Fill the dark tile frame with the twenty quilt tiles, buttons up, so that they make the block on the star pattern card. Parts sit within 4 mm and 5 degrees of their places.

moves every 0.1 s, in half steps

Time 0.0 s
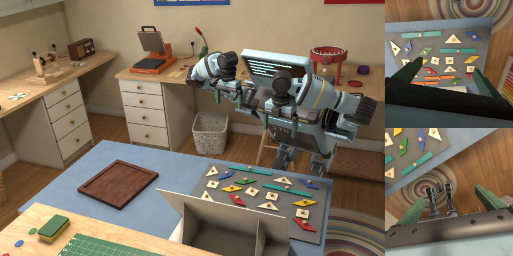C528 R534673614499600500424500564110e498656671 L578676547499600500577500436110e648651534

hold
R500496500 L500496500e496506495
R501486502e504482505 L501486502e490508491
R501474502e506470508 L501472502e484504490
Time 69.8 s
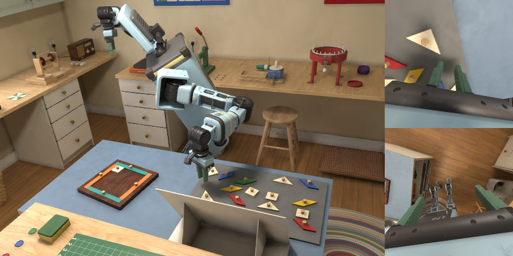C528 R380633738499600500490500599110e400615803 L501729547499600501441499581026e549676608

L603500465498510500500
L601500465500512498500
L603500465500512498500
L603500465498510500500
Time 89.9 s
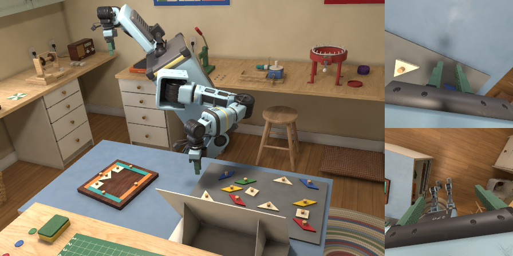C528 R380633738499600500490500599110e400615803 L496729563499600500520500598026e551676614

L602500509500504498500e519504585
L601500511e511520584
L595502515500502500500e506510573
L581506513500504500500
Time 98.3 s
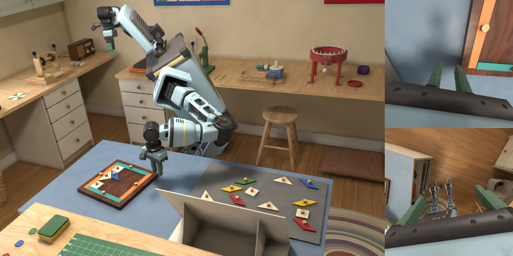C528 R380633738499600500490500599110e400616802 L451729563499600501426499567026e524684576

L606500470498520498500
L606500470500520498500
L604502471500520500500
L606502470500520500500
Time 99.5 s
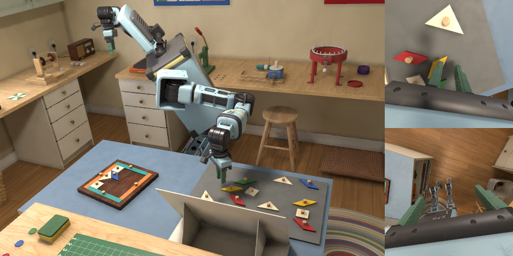C528 R380633738499600500490500599110e400616802 L518729545499600501461499592026e552674614

L570510482500512500500
L544518489500508500500
L521522494498506498500
L506516497
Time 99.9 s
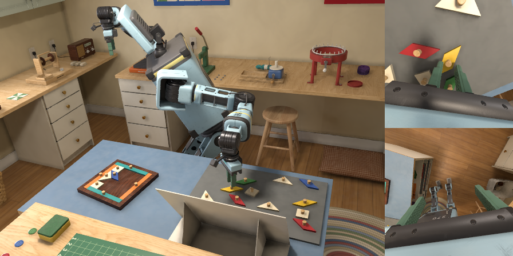C528 R380633738499600500490500599110e400616802 L529733542500600500467500595026e552674615

L500506500500500500500
hold
hold
L500508498e498512500
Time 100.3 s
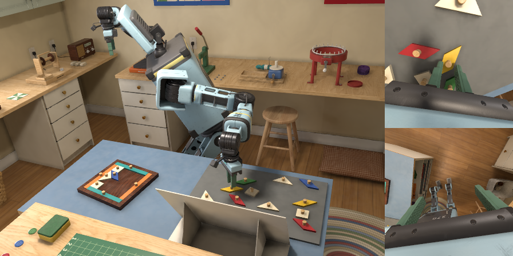C528 R380633738499600500490500599110e400616802 L529734542500600500467499594026e552674615

L500516498
L500522498
L500520500
L500514500
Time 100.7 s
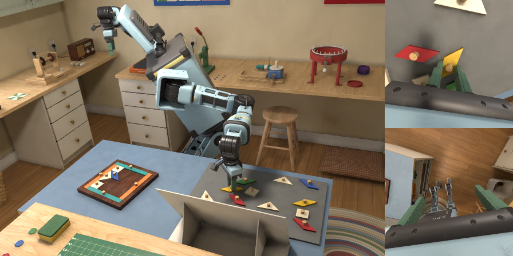C528 R380633738499600500490500599110e400616802 L529738542500600501467499594026e551677615

L500506500
hold
L500500500500500500474
hold
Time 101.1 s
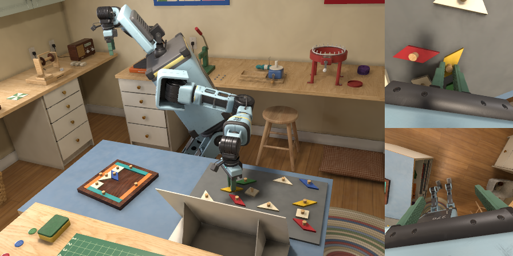C528 R380633738499600500490500599110e400616802 L529738542500600500467499594014e551678615

hold
hold
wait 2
L498482500
L494460501
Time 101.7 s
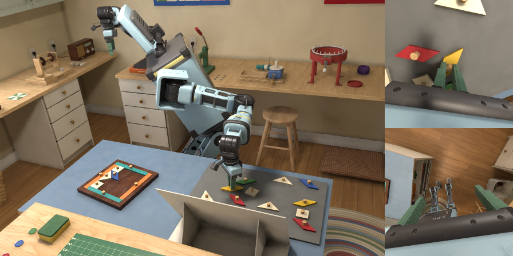C528 R380633738499600500490500599110e400616802 L529737542500600500467499594013e551677615

L475448505
L451450511
L422468515500502500500e496494483
L401488519e491508475
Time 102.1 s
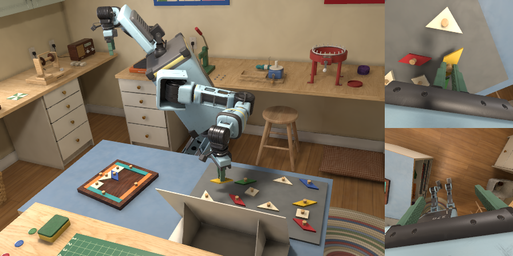C528 R380633738499600500490500599110e400616802 L515727544500600500468500595013e552673613

L393498520e486512464
L393498520e483510458
L393498520500502500500e479508449
L395500522e472510445
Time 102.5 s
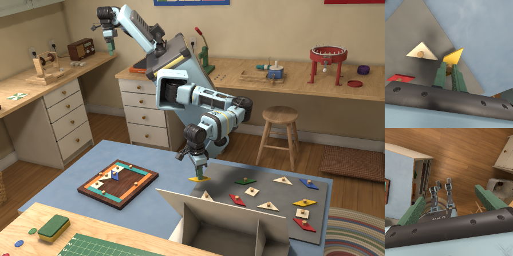C528 R380633738499600500490499599110e400616802 L492726549500600500469500595013e548675604

L393498522
L393500520502502502500
L393500520
L393498522
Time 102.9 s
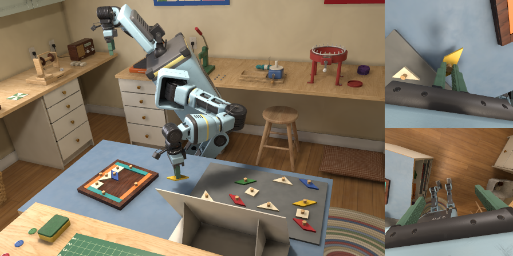C528 R380633738499600500490499599110e400615803 L468726554500600500470499595013e539677589

L395498520
L395498520500502500500
L391498520
L393498520
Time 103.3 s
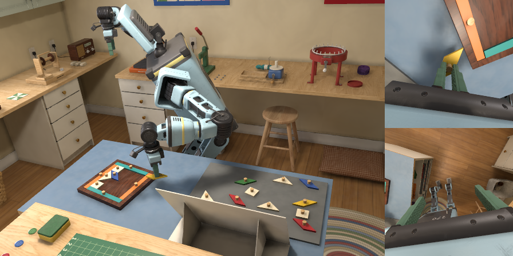C528 R380633738499600500490499599110e400615803 L447726557500600500470500596013e522676573

L395498520
L393498522500502502500
L393500520
L395500520
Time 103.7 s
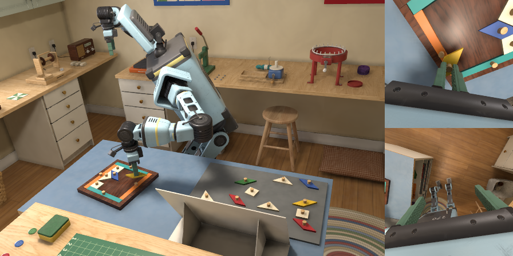C528 R380633738499600500490499599110e400615803 L424725562500600500471500596013e501671560

L393498520
L393498522500502500500
L397498521
L401502519
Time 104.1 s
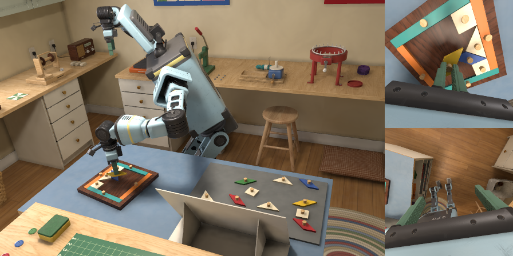C528 R380633738499600500490499599110e400615803 L398725567501600500472500596013e476661554

L424518516500502502500e417472505
L449534510e443490506
L477538504e471500505
L494530499e490504503
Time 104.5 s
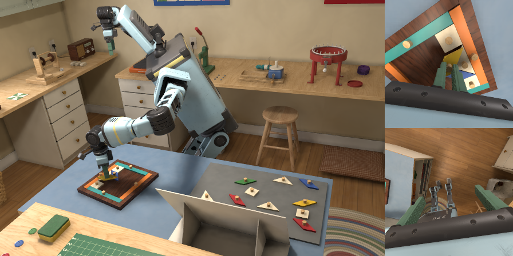C528 R380633738499600500490500599110e400616802 L388731569500600500473500596013e461657555

L500518500
hold
hold
hold
L502502498
